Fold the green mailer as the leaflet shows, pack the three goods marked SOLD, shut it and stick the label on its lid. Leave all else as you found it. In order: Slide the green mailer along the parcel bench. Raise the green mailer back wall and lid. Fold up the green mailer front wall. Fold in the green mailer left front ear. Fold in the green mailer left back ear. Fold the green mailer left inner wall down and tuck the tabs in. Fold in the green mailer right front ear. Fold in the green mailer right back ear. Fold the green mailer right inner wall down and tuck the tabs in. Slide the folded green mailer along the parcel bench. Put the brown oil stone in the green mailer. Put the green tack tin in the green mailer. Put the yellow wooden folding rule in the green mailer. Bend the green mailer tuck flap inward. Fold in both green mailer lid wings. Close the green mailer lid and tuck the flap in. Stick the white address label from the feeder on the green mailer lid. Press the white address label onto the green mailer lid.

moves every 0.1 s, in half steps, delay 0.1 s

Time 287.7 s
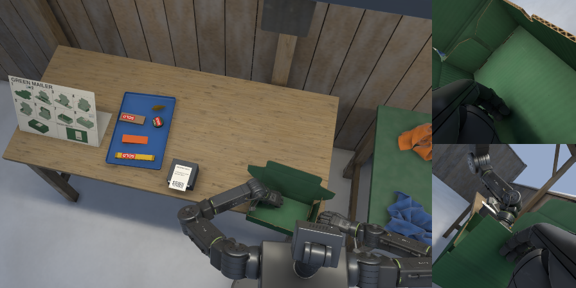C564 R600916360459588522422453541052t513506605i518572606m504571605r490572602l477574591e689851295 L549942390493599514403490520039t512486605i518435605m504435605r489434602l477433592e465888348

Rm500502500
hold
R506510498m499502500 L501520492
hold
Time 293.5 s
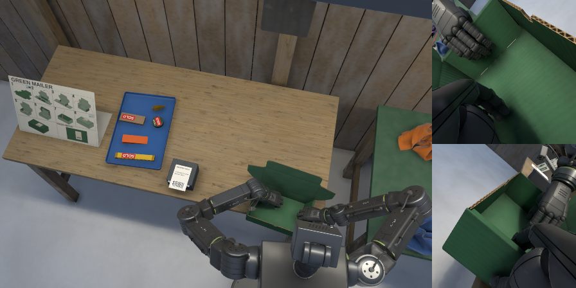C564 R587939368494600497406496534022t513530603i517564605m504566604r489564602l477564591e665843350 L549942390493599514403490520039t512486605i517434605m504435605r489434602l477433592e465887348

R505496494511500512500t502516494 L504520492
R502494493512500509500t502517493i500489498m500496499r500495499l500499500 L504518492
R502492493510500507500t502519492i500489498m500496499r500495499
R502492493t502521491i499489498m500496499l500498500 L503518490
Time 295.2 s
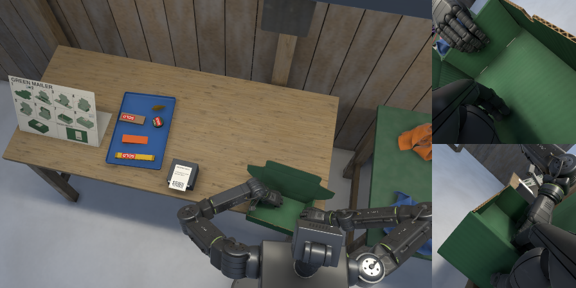C564 R587935368482598507408481534016t513532604i517560605m504560604r490560602l477560591e674850339 L549942390493599513403490520039t512486605i518434605m504435605r489434602l477433592e465887348

hold
hold
R499516496490500490500
R498532497482498479500
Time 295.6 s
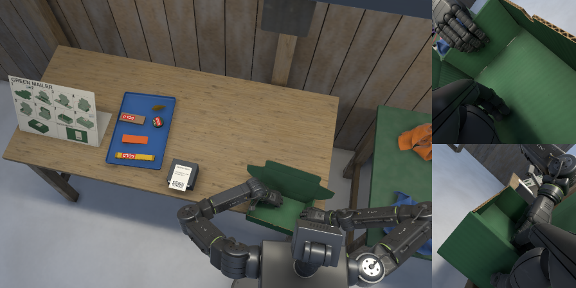C564 R587935368483598507408481534015t513532604i518559605m504560604r489560602l477560591e674850339 L549942390493599513403490520039t512486605i518434605m504435605r489434602l477433592e465887348

R499540498477498475500
R500544500477500475500m500496499r500496499 L503516490
R502548499480502483500i499484495m500494499r500497500 L504518492
R506550498485502489500 L502520493
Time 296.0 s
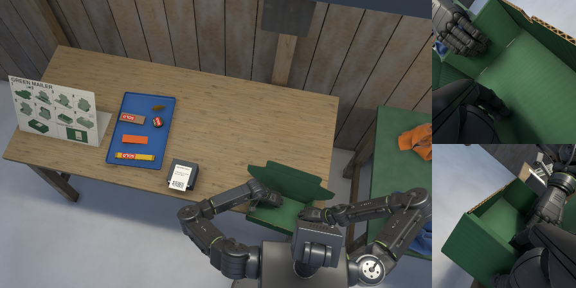C564 R587937368493600496406495534016t513531604i518559604m504560603r489559601l477559591e666842349 L549942390493599515403490521038t512486605i517436605m504435605r489434602l477433592e465887348

R506548495 L501522494i501496501
L501524494
Li502495501
Li502494501
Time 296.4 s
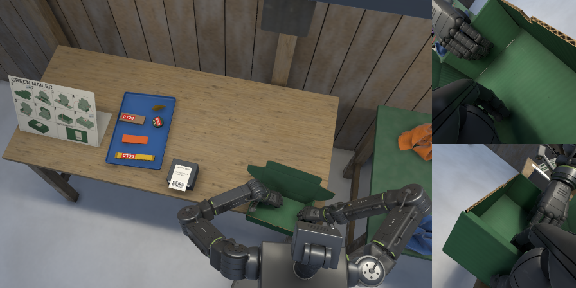C564 R586938368495600492406498534017t513530604i517559604m504560603r489560602l477559591e662841353 L549942389493599515403490521038t512486605i516437605m504435605r489434602l477433592e465888348

hold
L499524496i503493501
R508536494 Li503492502
R509532496
R509530496 Li503492502
Li503491502
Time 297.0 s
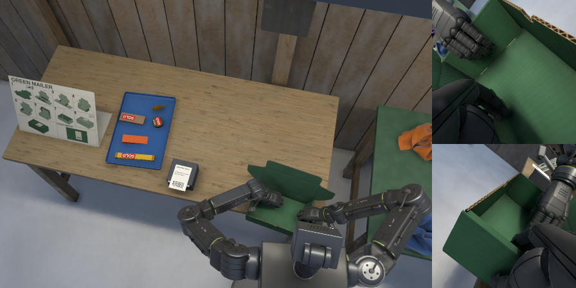C564 R586938368495600492406498534018t513530604i517560604m504561603r489560602l477559591e662841353 L549942390493599515403490520038t512486605i517437605m504435605r489434602l477433592e465888348

hold
R508528494 L501522492i503491501
L501522492
Li503491501
hold
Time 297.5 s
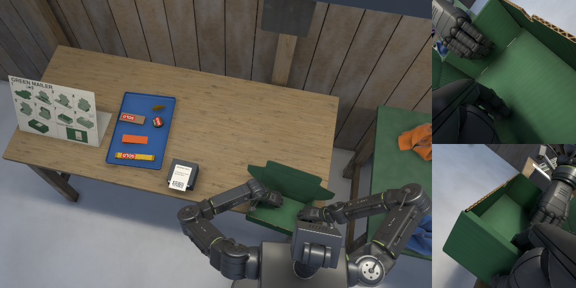C564 R586938368495600492406498534018t513530604i517560604m504561604r489560602l477559591e662840353 L549942390493599514403490520038t512486605i518436605m504435605r489434602l477433592e465888348

Li502490502
hold
Li502490501
hold
L504522492
R506530495
hold
R506532495
Li502490501
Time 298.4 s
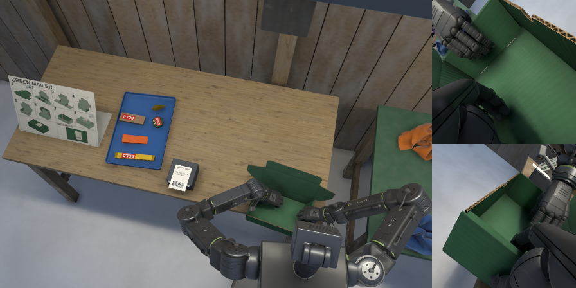C564 R586938368495600492406498534018t513530604i517560604m504561604r489560602l477559591e662840353 L549942390493599514403490520039t512486605i518435605m504435605r489434602l477433592e465888348

hold
R508534494
hold
Li502489501
R508532494
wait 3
R505512496499500498500
R508522494498500497500 Li502488501
R511526495499500496500e474514522
R515528494504502495500e479516518
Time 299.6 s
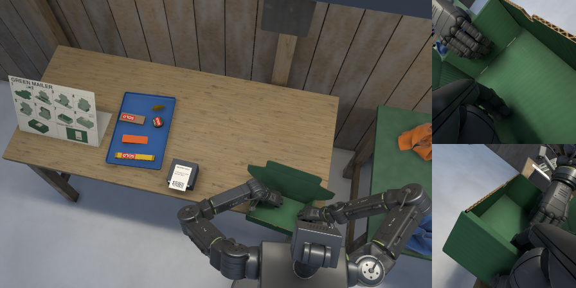C564 R586938368495600492406498534018t513530604i517560604m504561604r489560602l477559591e662840352 L549942390493599514403490520039t512486605i518435605m504435605r489434602l477433592e465888348

R515524494507502500500e492524509 Li501489501
R515522494508502504500
R515518494509502508500
R512514493510502510500
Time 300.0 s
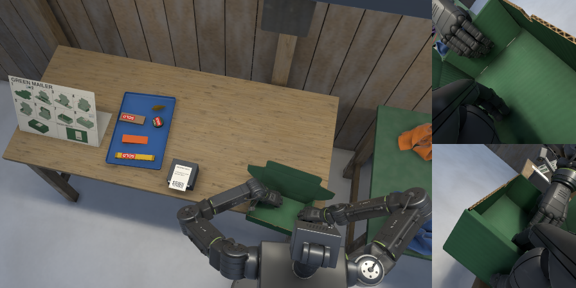C564 R587938368494600496406496533017t513531604i517561604m504561604r489561602l477559591e666844349 L548942390493599514403490520039t512486605i518434605m504435605r489434602l477433592e465887348

R512510493510502510500
R511504495510502510500t504530483i500482495l500498500 Li501490501
R509500496509502508500 L505520489
R506496495508502504500t503527484r501494498l500497500 L505520489
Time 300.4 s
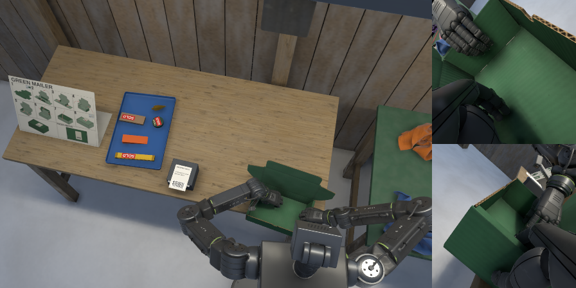C564 R588938368488599502406488533013t514535603i517560604m504560604r489560602l477560591e672849342 L548942390493599514403490520039t512486605i518434605m504435605r489434602l477433592e465888348

R504496495507502502500 L505518489
Rt503527484i500485495m500494498l500497500
Ri500487496m500496499r500497500l501497500
Rl501497500 Li501491501
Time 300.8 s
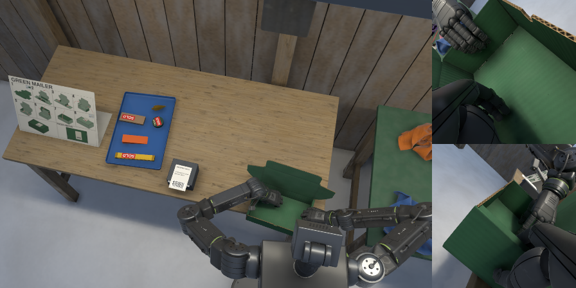C564 R589937368486599506407485534005t513538602i517554604m504556603r490556601l477557592e674851339 L548942390493599514403490520039t512486605i518434605m504435605r489434602l477433592e465887348

Rt504526485i499487496l501497500
Rt504527484m500496499r500497499
R498508494495500496500t503525486i499488496m500497499
R496518495487498489500t503523488i500490497m500498500r500498500l500497499 Li501492501
R496526495481498484500t503520490i500491497m500499500
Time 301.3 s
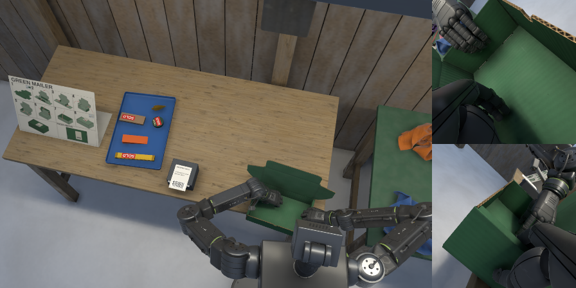C564 R588937368487599505407486534004t513537603i517553604m503555603r490555601l477556592e674851339 L548942390493599514403490520039t512486605i518433606m504435605r489434602l477433592e465887348

R498536497476498481500t503519491i500493498r500499500 Li501492501
R498542497478500484500t503517492i500494498m500501500
R500544497482500489500r500498500l500500501
R502536496t502517493m500499500 L505520489
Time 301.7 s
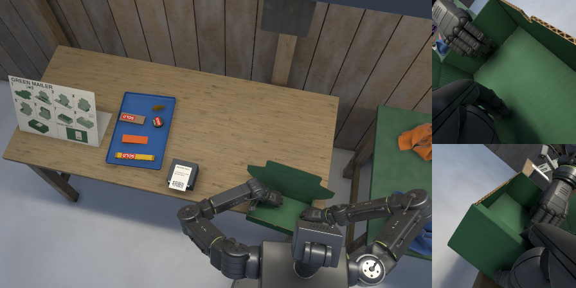C564 R588940368495600494406497534005t513537603i517553604m503555604r490555602l477554591e666844349 L549942390493599514403490520039t512486605i517435606m504435605r489434602l477433592e465887348

Rt502518492m500499500
Rt502519491i500493498r500498499l500501500
Rt502518492 Li502491500
Ri500494499
Rt502517492 Li503490500
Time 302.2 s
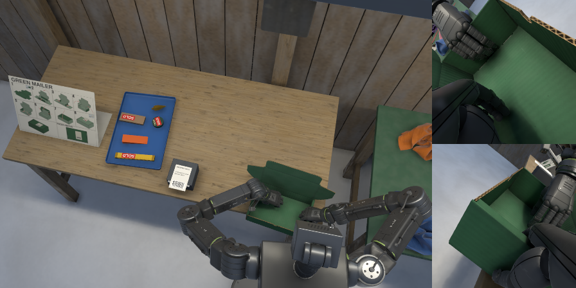C564 R588941368496600492406499534005t513537603i518553604m503555604r490554602l477555592e664844351 L549942390493599515403490520038t512486605i517435606m504435605r489434602l477433592e465887348

Rt501513495i500496499r500499500 L503516490t500499500i502495501r500502500l500501500
R502518493t500504498i500499499 L503500490t501494499i501501501m500501500
R502512493t500499500i500501500m500501500r500501500 L503480490t500499500i501500501
R501504492494502499500t500499500m500502500r500502500l500502500 L503462490
